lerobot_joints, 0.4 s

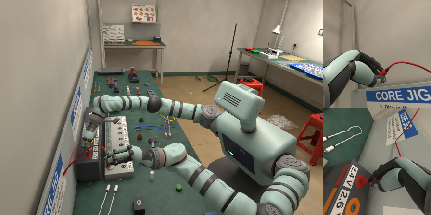R joints 106 64 -59 58 119 -73 -23, 775 -282 156, 31 -13 -94, 58 81 7, 0, tips 13 36 104, 20 47 105, 5 41 104. L joints 112 50 -63 94 18 -81 135, 758 60 345, 92 -27 -29, -38 -39 -84, 7, tips 12 -29 105, 20 -48 105, 4 -48 105. Torso joints 69. Base. Camera 863 527 747, -43 -78 -45, -89 46 5
{"right_j1.pos": 106.2, "right_j2.pos": 64.0, "right_j3.pos": -59.0, "right_j4.pos": 58.1, "right_j5.pos": 119.1, "right_j6.pos": -72.9, "right_j7.pos": -23.1, "right_grip.pos": 0, "right_thumb_x.pos": 13.0, "right_thumb_y.pos": 36.0, "right_thumb_z.pos": 103.5, "right_index_x.pos": 19.7, "right_index_y.pos": 46.6, "right_index_z.pos": 104.8, "right_middle_x.pos": 4.9, "right_middle_y.pos": 40.7, "right_middle_z.pos": 104.5, "left_j1.pos": 111.9, "left_j2.pos": 50.1, "left_j3.pos": -63.1, "left_j4.pos": 93.9, "left_j5.pos": 18.4, "left_j6.pos": -81.4, "left_j7.pos": 135.1, "left_grip.pos": 8, "left_thumb_x.pos": 12.2, "left_thumb_y.pos": -28.5, "left_thumb_z.pos": 104.8, "left_index_x.pos": 19.7, "left_index_y.pos": -48.1, "left_index_z.pos": 105.0, "left_middle_x.pos": 4.3, "left_middle_y.pos": -47.7, "left_middle_z.pos": 105.4, "t1.pos": 69.2, "forward.pos": 0.0, "left.pos": 0.0, "turn_left.pos": 0.0}

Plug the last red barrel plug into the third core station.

{"right_j1.pos": 105.4, "right_j2.pos": 63.8, "right_j3.pos": -58.7, "right_j4.pos": 57.8, "right_j5.pos": 119.0, "right_j6.pos": -72.3, "right_j7.pos": -23.9, "right_grip.pos": 0, "right_thumb_x.pos": 13.0, "right_thumb_y.pos": 38.9, "right_thumb_z.pos": 102.6, "right_index_x.pos": 19.1, "right_index_y.pos": 43.6, "right_index_z.pos": 103.8, "right_middle_x.pos": 4.6, "right_middle_y.pos": 38.2, "right_middle_z.pos": 103.1, "left_j1.pos": 111.9, "left_j2.pos": 49.9, "left_j3.pos": -63.2, "left_j4.pos": 93.6, "left_j5.pos": 18.3, "left_j6.pos": -81.2, "left_j7.pos": 135.1, "left_grip.pos": 0, "left_thumb_x.pos": 13.8, "left_thumb_y.pos": -45.5, "left_thumb_z.pos": 98.8, "left_index_x.pos": 18.1, "left_index_y.pos": -39.2, "left_index_z.pos": 101.4, "left_middle_x.pos": 4.2, "left_middle_y.pos": -39.7, "left_middle_z.pos": 101.5, "t1.pos": 69.0, "forward.pos": 0.2, "left.pos": 0.0, "turn_left.pos": 0.0}
